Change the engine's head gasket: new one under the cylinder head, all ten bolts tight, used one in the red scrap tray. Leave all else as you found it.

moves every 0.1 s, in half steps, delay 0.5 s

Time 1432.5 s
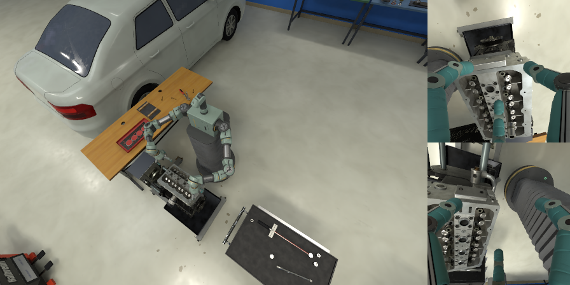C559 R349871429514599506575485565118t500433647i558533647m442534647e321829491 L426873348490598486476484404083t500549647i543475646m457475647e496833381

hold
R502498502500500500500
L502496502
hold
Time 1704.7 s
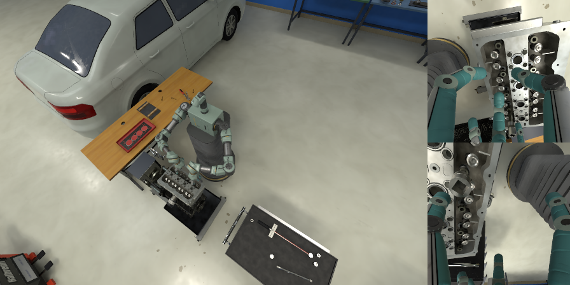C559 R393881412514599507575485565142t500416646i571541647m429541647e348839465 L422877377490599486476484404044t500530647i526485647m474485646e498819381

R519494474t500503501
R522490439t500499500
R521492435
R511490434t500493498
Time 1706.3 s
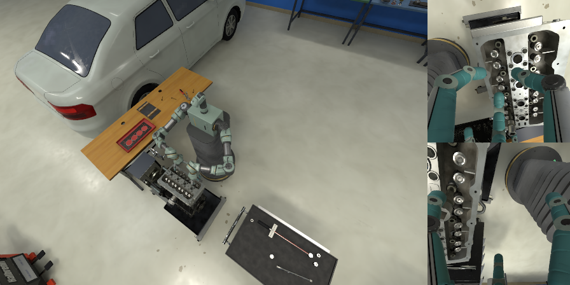C559 R390883423514599505575486565142t500415645i571541647m429541647e340840473 L421876377490598486475484404044t500530647i526485647m474485646e498819381

R497490436t500488496
R484496478t500487495
R481500530t500496499
R475502565t500501500
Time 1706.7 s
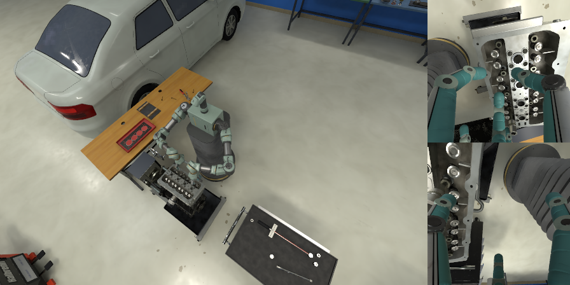C559 R394882419514599506575485564141t500428650i571541647m429541647e344841469 L422876378490598486475484404044t500530647i526485647m474485646e498819381

R475502573
R489506571t500506502
R509508567t500510504e475518531
R521504524t500509504
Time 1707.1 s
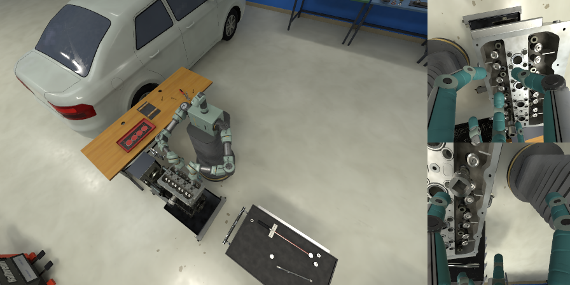C559 R393882411514599507575485565142t500416646i571541647m429541647e348839465 L422877377490599486476484404044t500530647i526485647m474485646e498819381

R519496474t500502501
R520490440t500499500
R519490436t500498499
R511488434t500493497
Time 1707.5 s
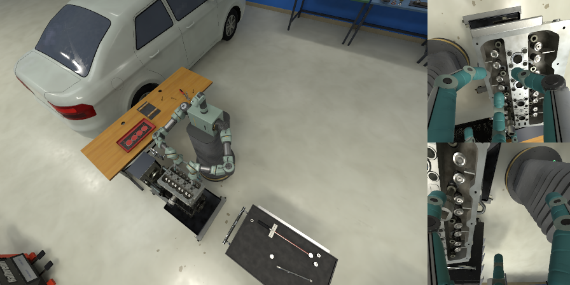C559 R389883423514599505575486565142t500415645i571541647m429541647e340840473 L421876377490598486475484404044t500530647i526485647m474485646e498819381

R495490436t500487495
R482496478t500486495
R479500530t500495499
R475502565t500501501
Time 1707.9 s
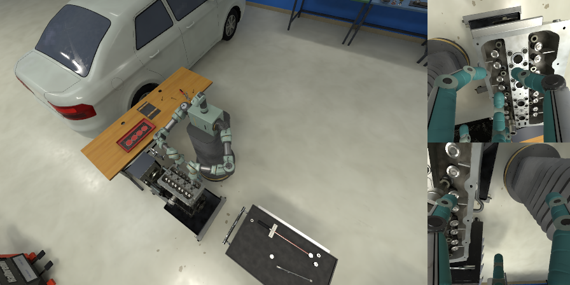C559 R394882419514599506575485564141t500429650i571541647m429541647e344840469 L422876378490598486475484404044t500530647i526485647m474485646e498819381

R477502571e456516545
R491506571t500506502e466520540
R507510572t500510504
R514506553t500509503
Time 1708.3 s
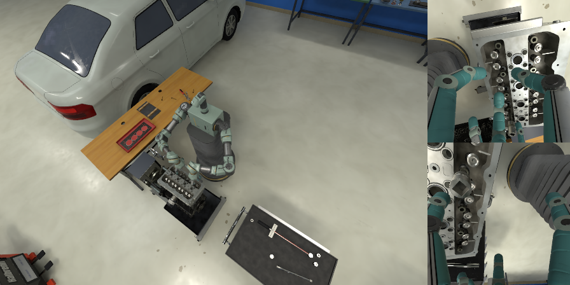C559 R393882411514599507575485565142t500415645i571541647m429541647e348839465 L422877377490599486476484404044t500530647i526485647m474485646e498819381

Rt500502501
Rt500499500
hold
hold
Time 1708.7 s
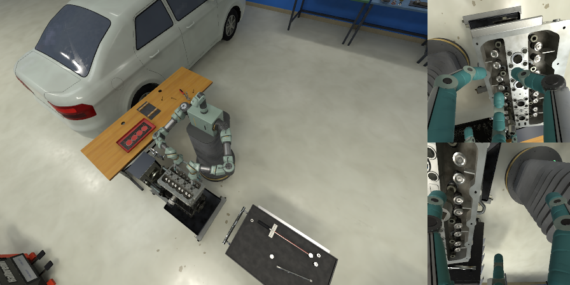C559 R390883425514599505575486565142t500417646i571541647m429541647e339842474 L422876377490598486475484404044t500530647i526485647m474485646e498819381

R505494475
R511492451
R519490434
R521490435
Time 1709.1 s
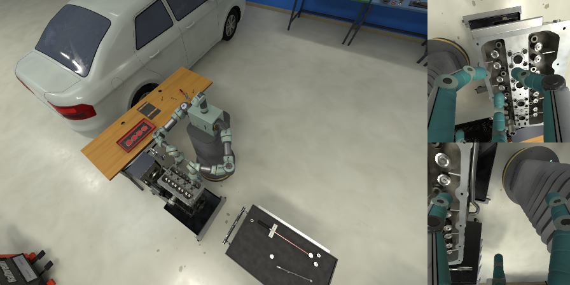C559 R391884428514599506575486565142t500419647i571541647m429541647e338842476 L422876377490598486475484404044t500530647i526485647m474485646e498819381

R513488434t500495498
R497488436t500489496
R484496478t500488495
R479500528t500497498
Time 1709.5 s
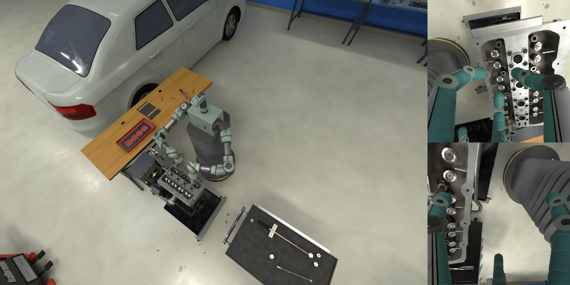C559 R392883421514599507575485564142t500422649i571541647m429541647e342841471 L422876377490598486475484404044t500530647i526485647m474485646e498819381

R474502563t500501500e456514543
R475502571e457520547
R490506573
R507510568t500509504
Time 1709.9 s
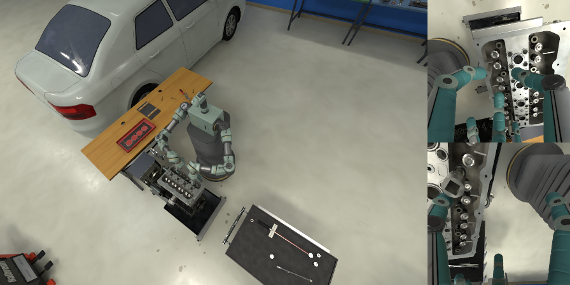C559 R394882411514599507575485564142t500418647i571541647m429541647e347839466 L422877377490598486476484404044t500530647i526485647m474485646e498819381

R519504524t500509504
R519496474t500503501
R522490441t500499500
R521490435
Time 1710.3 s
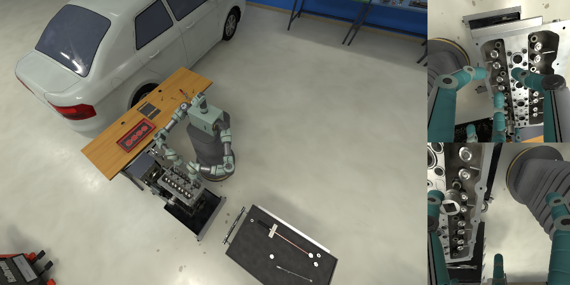C559 R389883420513599505575486565142t500411643i571541647m429541647e342840471 L421876377490598486475484404044t500530647i526485647m474485646e498819381

R511488432
R495490436t500487496
R482496478t500486495
R481500530t500496498
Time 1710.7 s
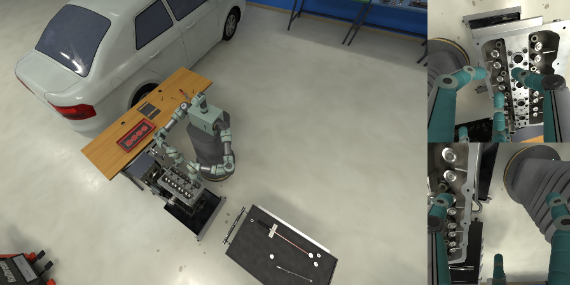C559 R392883423514599506575486565142t500421648i571541647m429541647e340842473 L422876377490598486475484404044t500530647i526485647m474485646e498819381

R475502565t500501500
R475502571t500503501e456516545
R489506571t500506502e466520540
R509508567t500510504
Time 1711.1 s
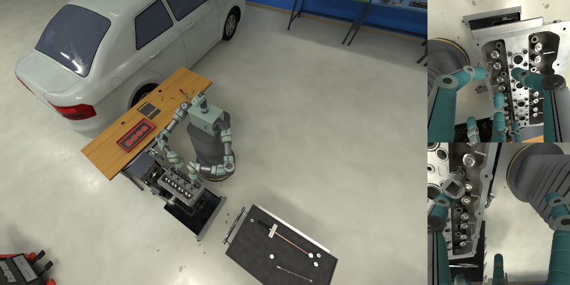C559 R394882411514599506575485564142t500418647i571541647m429541647e347840466 L422877377490598486476484404044t500530647i526485647m474485646e498819381

R521502524t500509504
R519496474t500502501
R520492440t500499500
R519490436t500498499
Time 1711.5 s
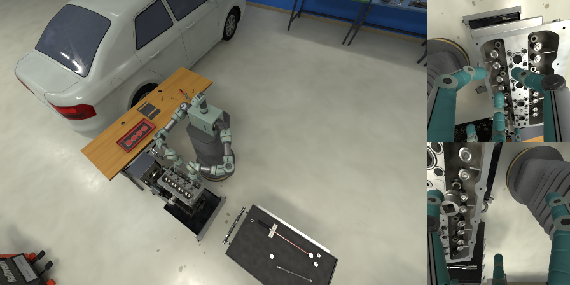C559 R389883420513599505575487565142t500410643i571541647m429541647e342840471 L421876377490598486475484404044t500530647i526485647m474485646e498819381

R511488434t500494498
R496490438t500488496
R484496478t500488496
R479500530t500497499
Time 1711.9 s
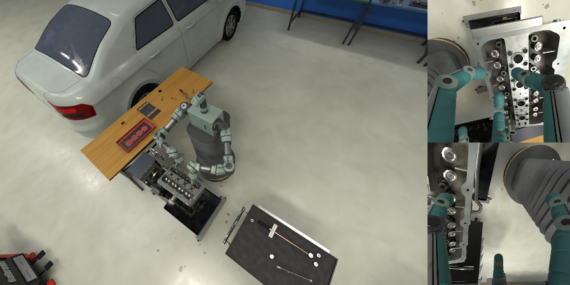C559 R392883422514599506575486565142t500420648i571541647m429541647e340842473 L422876377490598486475484404044t500530647i526485647m474485646e498819381

R475502565t500501500
R475502573e456516545
R489506571t500505502
R509508567t500510504
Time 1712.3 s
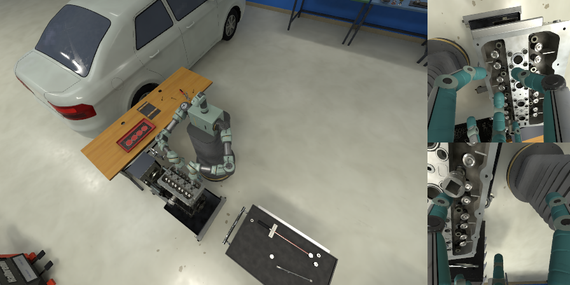C559 R394882411514599507575485565142t500416646i571541647m429541647e348840465 L422877377490599486476484404044t500530647i526485647m474485646e498819381

R519502524t500510504
R519496474t500503501
R520492440t500499500
R521492435
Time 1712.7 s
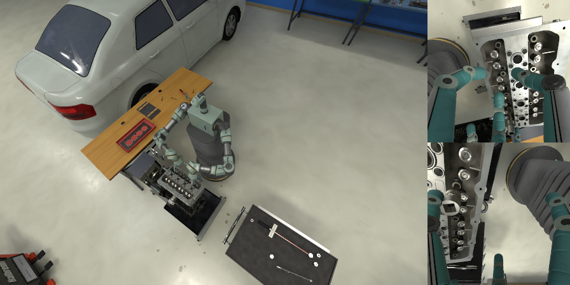C559 R389883421513599505575486565142t500412644i571541647m429541647e340841473 L421876377490598486475484404044t500530647i526485647m474485646e498819381

R511490432t500493498
R495490436t500487495
R482494478t500486495
R481498530t500496498e478512522
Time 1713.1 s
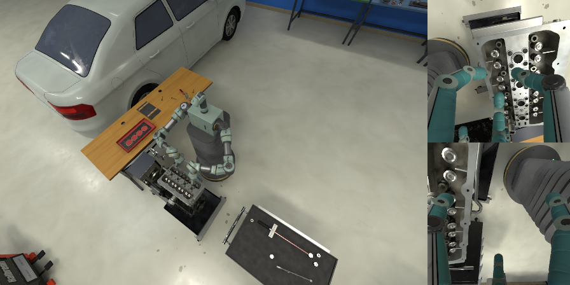C559 R392884423514599506575486565142t500421648i571541647m429541647e340842473 L422876378490598486475484404044t500530647i526485647m474485646e498819381

R475502565t500501500
R475502571t500503501
R489506571
R507508568t500511505
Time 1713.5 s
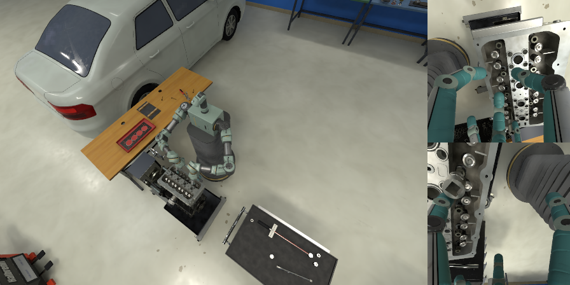C559 R394883411514599506575485564142t500418647i571541647m429541647e348840466 L422877377490598486476484404044t500530647i526485647m474485646e498819381

R519502524t500510504
R517496474t500503501
R520492440t500499500
R521492435t500497499
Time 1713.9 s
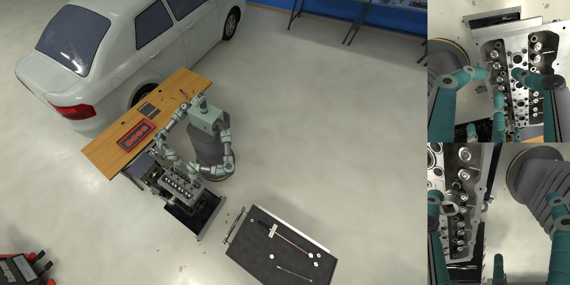C559 R389883420513599505575487565142t500410643i571541647m429541647e342841471 L422876377490598486475484404044t500530647i526485647m474485646e498819381

R513488434
R498488438t500488496e541498466
R482494478t500488495
R481500530t500497498
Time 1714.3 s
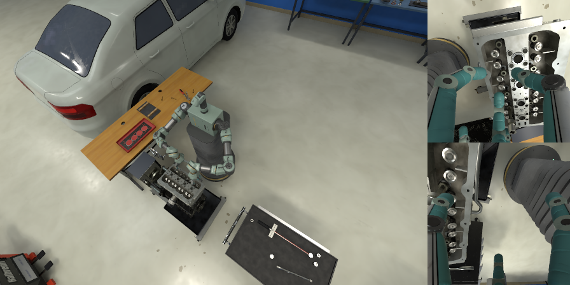C559 R392884422514599506575486565142t500421648i571541647m429541647e340842473 L422876377490598486475484404044t500530647i526485647m474485646e498819381

R474504563t500501500
R477504571
R489506571
R506508574t500510505
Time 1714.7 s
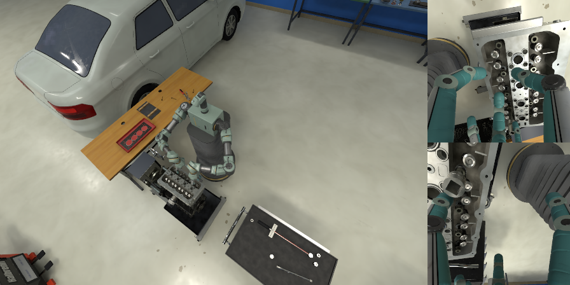C559 R394882411514599506575485564142t500418647i571541647m429541647e347840466 L422877377490598486476484404044t500530647i526485647m474485646e498819381

R514506553t500510504
Rt500503501
R503500508t500499500
Rt500498499
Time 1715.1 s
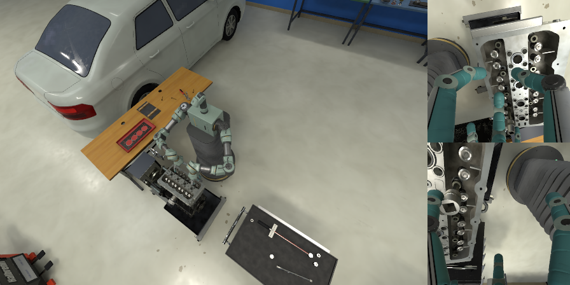C559 R389883419513599505575487565142t500410643i571541647m429541647e342841471 L422876377490598486475484404044t500530647i526485647m474485646e498819381

hold
R500496498
R505492475
R511490449
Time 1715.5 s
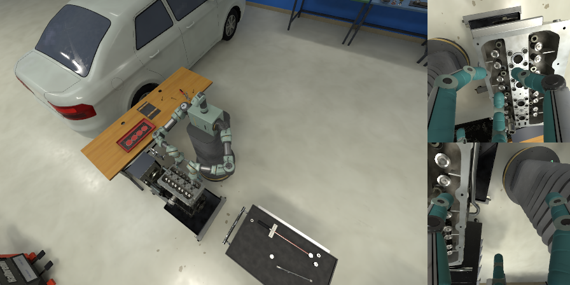C559 R391885428514599505575486565142t500420647i571541647m429541647e338842476 L422876377490598486475484404044t500530647i526485647m474485646e498819381

R517490436e547500453
R521490435e550502455
R513488432t500493498
R495490434t500486496
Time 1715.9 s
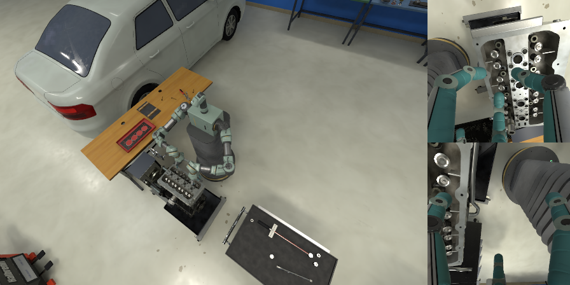C559 R391885427514599506575486565142t500418647i571541647m429541647e338842476 L422876377490598486475484404044t500530647i526485647m474485646e498819381

R481496476t500486495
R479500528t500496498
R475502565t500501500
R475502573t500503501
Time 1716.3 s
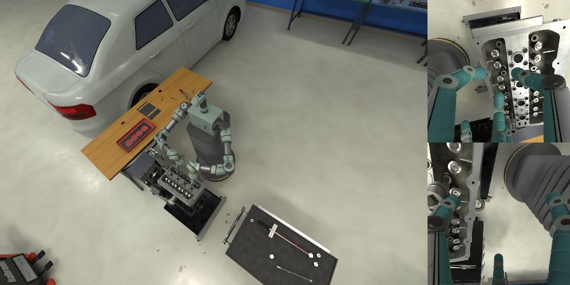C559 R395883418515599506575485564140t500429650i571541647m429541647e344842469 L422876378490598486475484404044t500530647i526485647m474485646e498819381

R490506573t500505502
R509508567t500510504
R521504524t500508504
R519496474t500502501e528506475
